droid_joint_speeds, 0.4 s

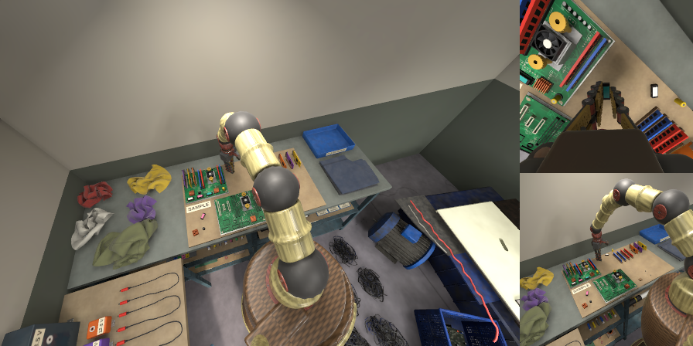R joints 14 50 27 62 0 40 -36, 720 -176 77, 1 0 -100, 37 -93 0, 14. Torso joints 412. Base. Camera 42 142 1045, 45 -37 -81, -63 -78 0

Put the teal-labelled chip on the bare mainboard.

[-0.04, -0.59, 0.27, 0.62, -0.01, -0.29, -0.44, 1.00, 0.000, 0.000, 0.000, 0.000]
